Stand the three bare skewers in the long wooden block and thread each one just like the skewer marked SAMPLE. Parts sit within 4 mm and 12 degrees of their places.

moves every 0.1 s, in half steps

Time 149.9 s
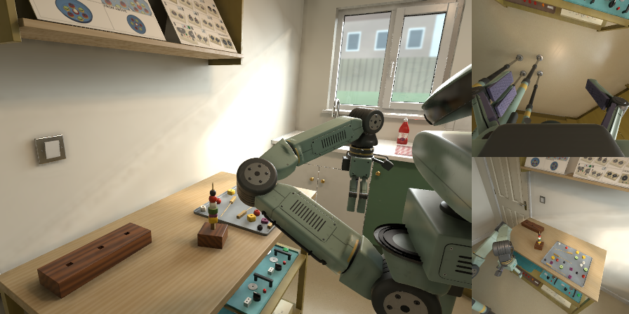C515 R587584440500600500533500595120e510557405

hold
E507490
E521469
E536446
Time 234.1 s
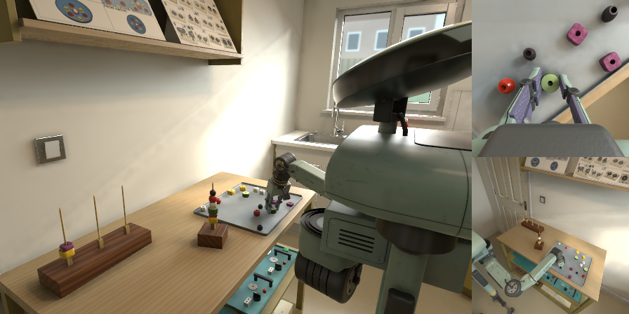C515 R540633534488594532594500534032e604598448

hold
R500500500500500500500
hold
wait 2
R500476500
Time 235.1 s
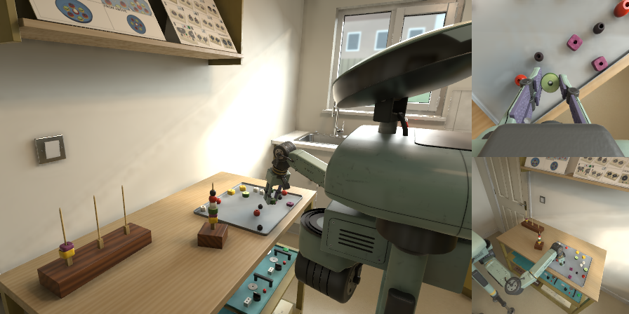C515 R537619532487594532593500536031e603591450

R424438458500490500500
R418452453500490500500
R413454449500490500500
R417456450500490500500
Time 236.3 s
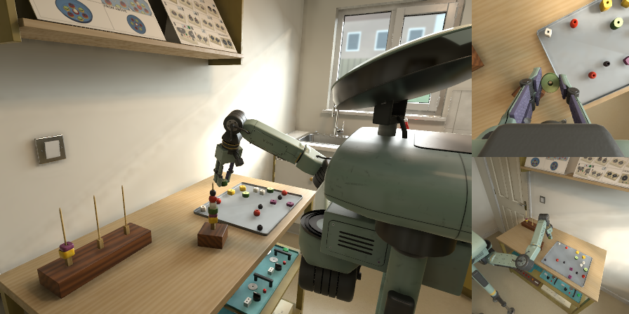C515 R483588501481594528583500556031e573570461

R414456450500490500500
R416456449499490502500
R414456447502488501500
R416460449502488501500
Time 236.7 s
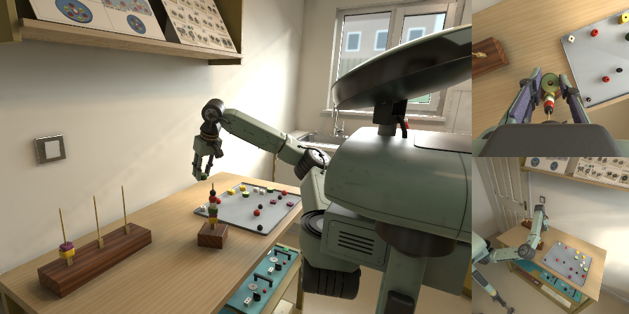C515 R467580491479594527579500561031e557562461

R415464446500490500500
R412468443499490502500
R412470441502490501500
R413474439502490501500
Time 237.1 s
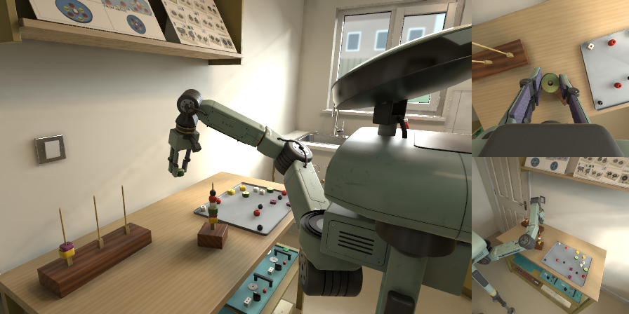C515 R446571478477594525574500568031e540556459

R416478439502488501500
R416482436499488502500
R416486436499490502500
R414490432502490501500
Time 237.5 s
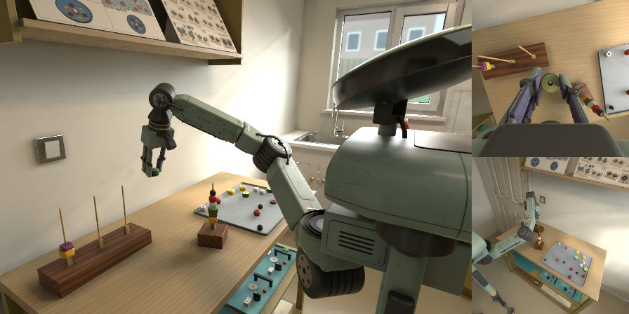C515 R428567464475594522568500573031e523552453

R416492432502490501500
R419496431502490501500
R419500431502488501500
R419504428500488503500
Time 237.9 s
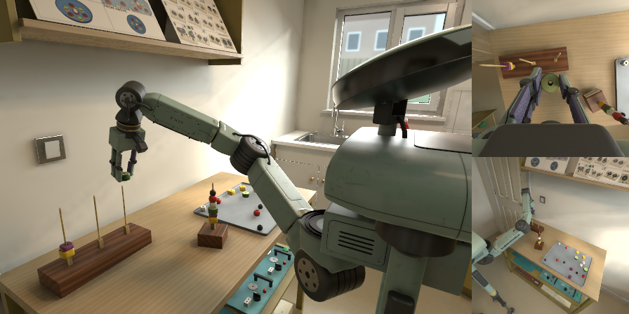C515 R412566451474594522563500578031e506550444

R421508430499490502500
R419510428500490500500
R421512430502490501500
R421512430500490503500
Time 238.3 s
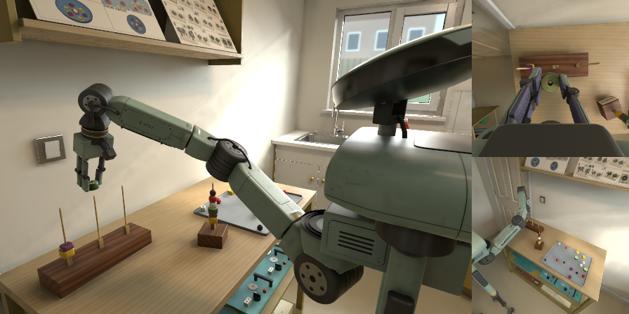C515 R393568434472594519556500583031e490551431

R423510436500490503500
R438508453502492501500
R455506467
R477502487
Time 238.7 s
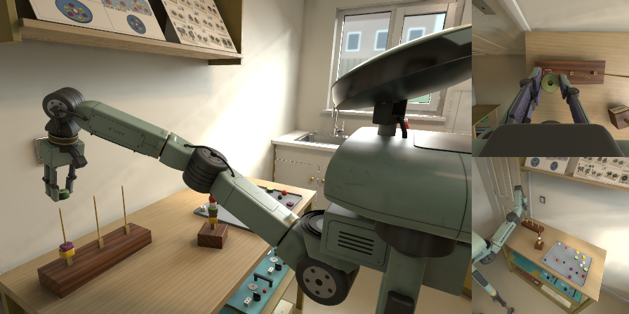C515 R379570423471594518551500586031e478553415

R492500497
hold
hold
hold
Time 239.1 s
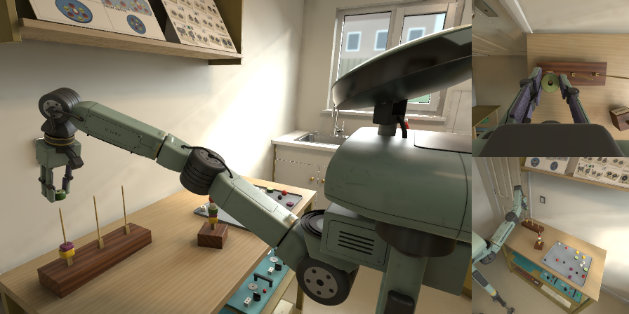C515 R378570422471594518551500586031e478553414

R500518500
R501534498500498500500
R500540500
R500536500
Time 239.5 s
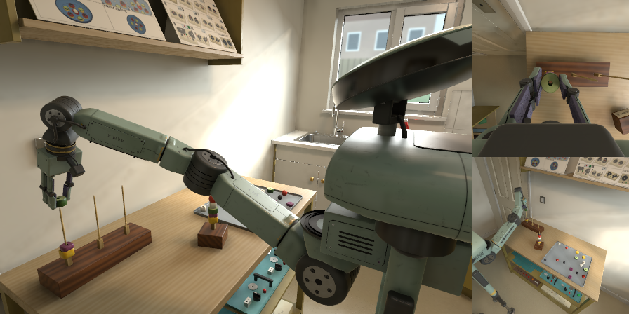C515 R378576422470594518550499586031e479555419

R501538498
R501548498
R500562500
R502576501e506542538
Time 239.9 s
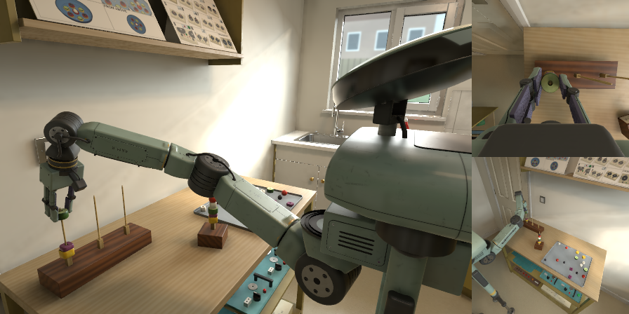C515 R379586422470594518550499586031e481560425

R500582500
R500578500
R500562500
R500544500
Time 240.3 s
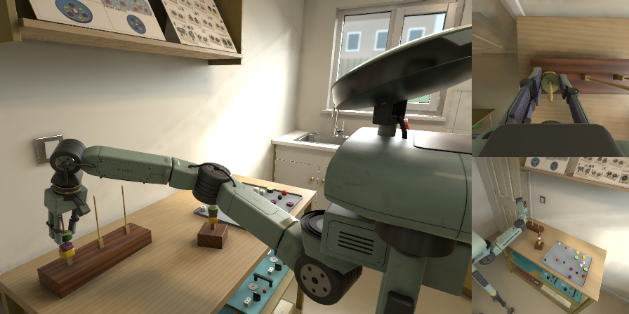C515 R379603422470594518550500586031e482568432

R500522500
hold
hold
hold
hold
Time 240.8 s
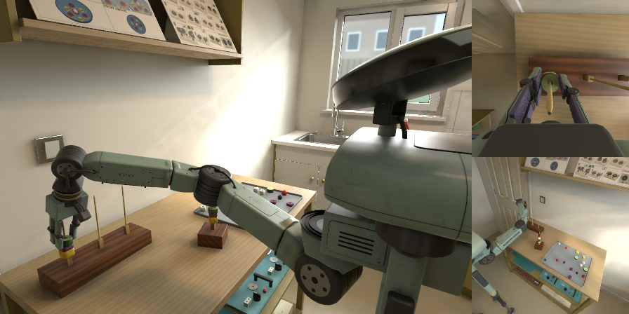C515 R379605422470594517550500586031e482569433

R500500500500500500516
hold
hold
hold
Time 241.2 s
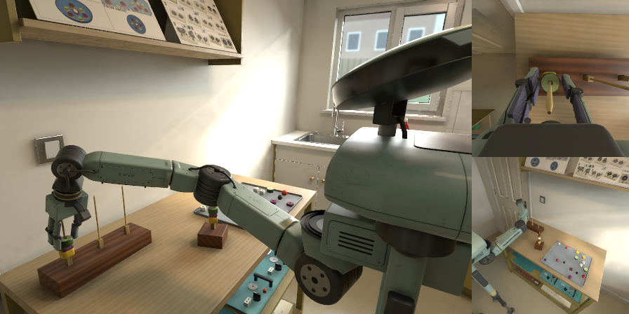C515 R379605422470594517550500586046e482569433

hold
hold
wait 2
R523494487500502500500
R545490475500504500500
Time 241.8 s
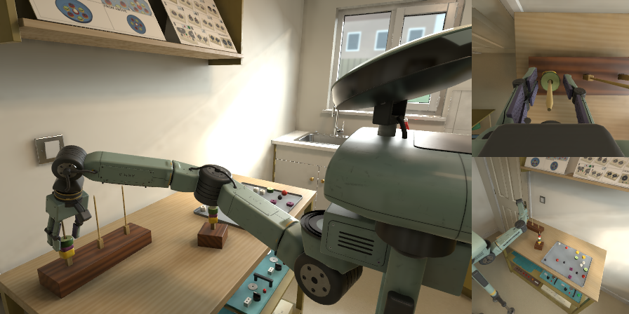C515 R380605421471594518551500586048e483569434

R572484470500506500500
R588482475498508499500
R586484517498512499500
R573490565498516499483
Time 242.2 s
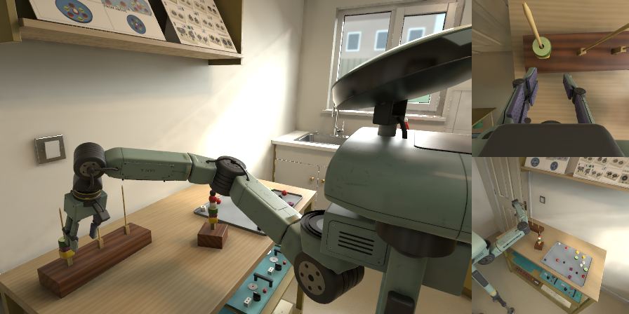C515 R397602418471594519556500583048e494565443

R561494597498518499500
R556496603498516499500
R553496603498516499500
R552496599501516498500
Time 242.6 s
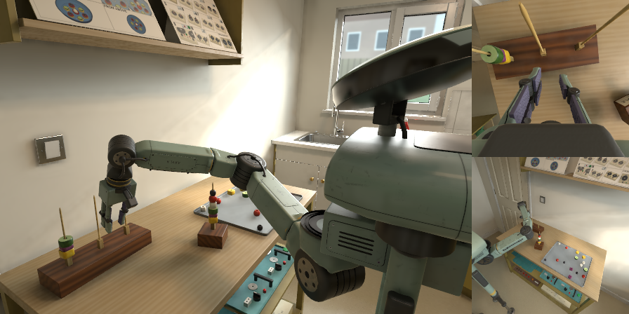C515 R409601439473594522565501576030e509565453

R552498602501516498500e553508529
R552500599500516500500
R553504603500518500500
R552506599501516498500
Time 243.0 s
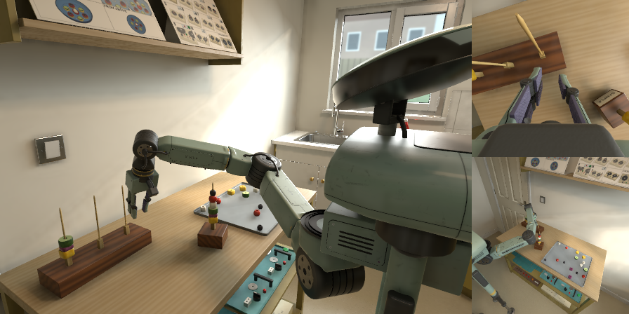C515 R420601461476594525574501567031e521566459

R553512601501516498500
R554516599500518500500
R554522596500516500500
R552526595500516500500
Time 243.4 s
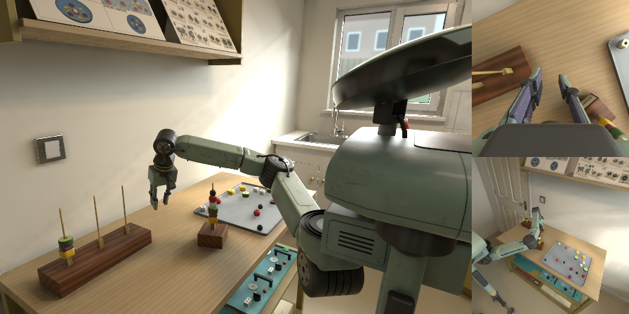C515 R430603479479594527581501559031e532569462

R554528596501516498500
R555528595501516498500
R555530592500516500500
R555530595500516500500
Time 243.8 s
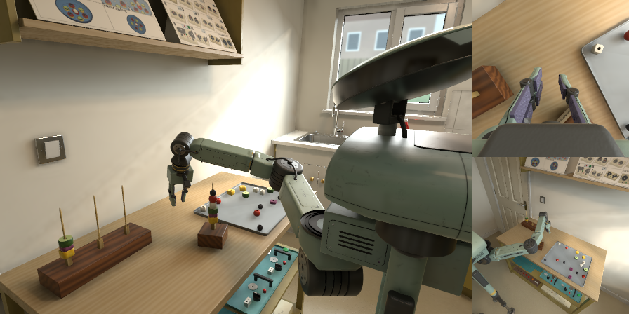C515 R444610502484594530588500547031e540572465

R552530595500516500500e523522506
R554530596502518501500e521524506
R554530593503516500500e513524506
R553528591501516498500
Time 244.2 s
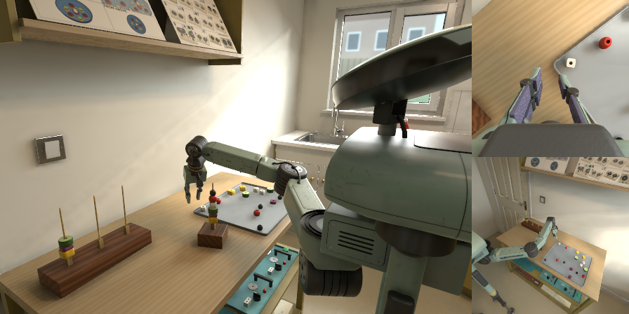C515 R455617523487594532593500536031e543577466

R541522568500512500500
R527514547502508501500
R514506524503504500500
hold
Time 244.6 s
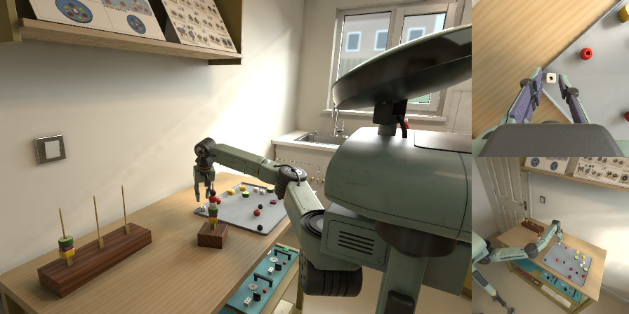C515 R462620534489594532595500530031e543579466

hold
R500500500
hold
hold
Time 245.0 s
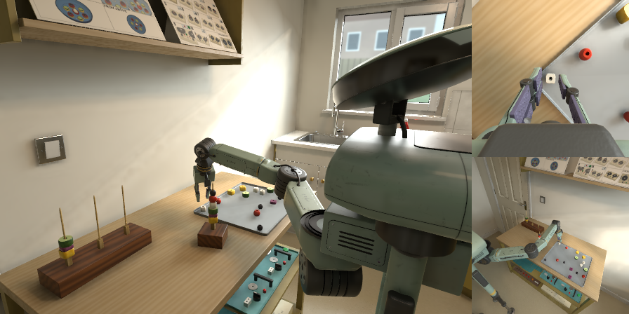C515 R462620534490594533595500530031e543579466

hold
R500514500500504500500
R500530500500508500500
R500544500500508500500
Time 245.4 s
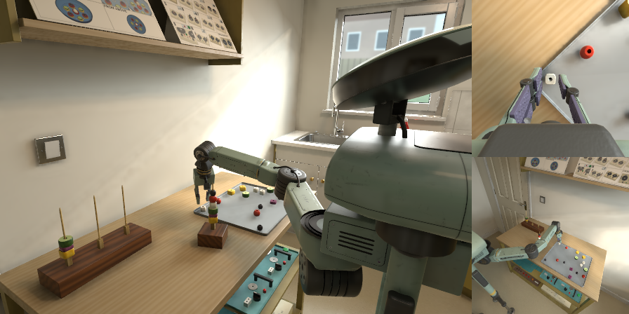C515 R462623534491594533596500527031e543580466

R500548500
R502542501500502500500
R500532500
R500516500
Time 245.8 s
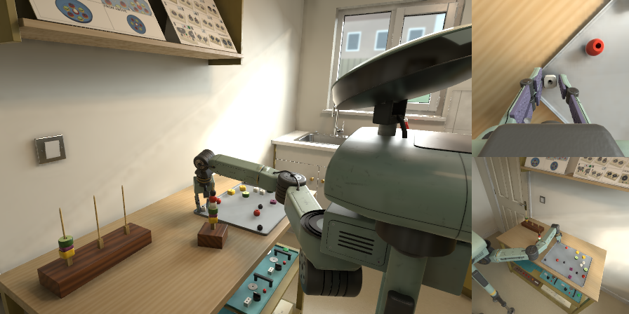C515 R462632534492594533597500525031e544584467

hold
hold
R498500499500500500491
hold
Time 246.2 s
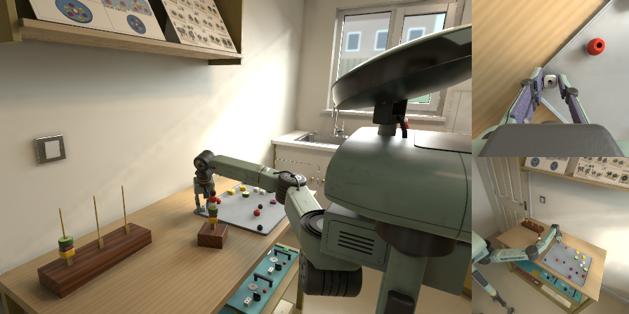C515 R462633534492594533597500525026e544585467

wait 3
R500500500500500500497
hold
hold
R500476500500498500500
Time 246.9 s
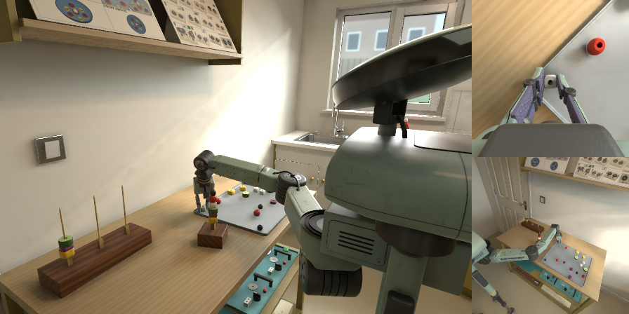C515 R462633534492594533597500525023e544585467

R498448499500496500500
R492422484500494500500
R483412466500490500500
R471420444500488500500
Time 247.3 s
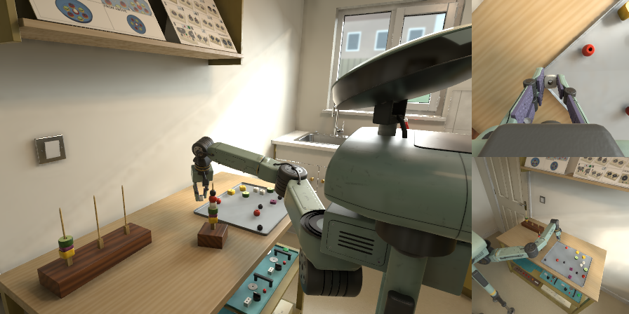C515 R460618531490594533595500530023e544577466

R463436425500486500500
R459450414500484500500
R457452413498484499500
R457452413497486500500
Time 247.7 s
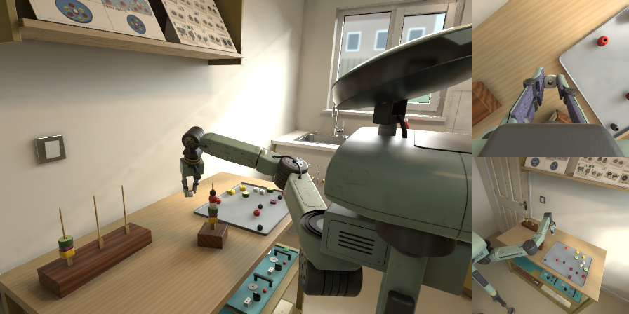C515 R452606513486594532592500540023e543570464

R455450411499486502500e481480492
R457452413500484500500
R456452414498484499500
R455450411498484499500
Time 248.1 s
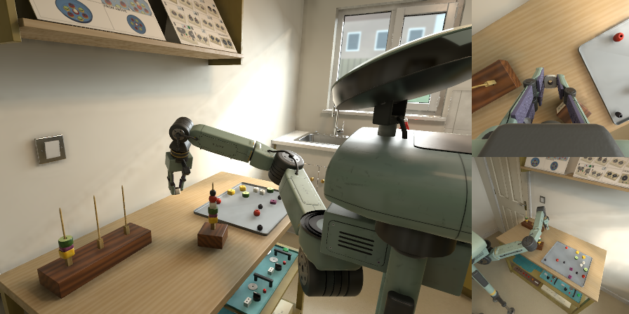C515 R441594492482594529586500552023e538565462

R454450410500484500500
R454454413500484500500
R450454412500484500500
R447458415498486499500
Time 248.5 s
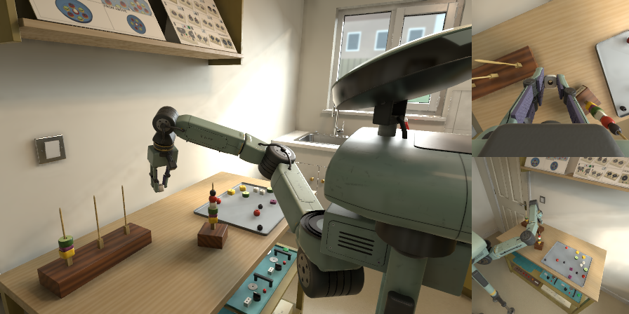C515 R432585475480594528580500560023e530559458

R441458413497484500500
R439464416499484502500
R436466416500484500500
R432470418500484500500
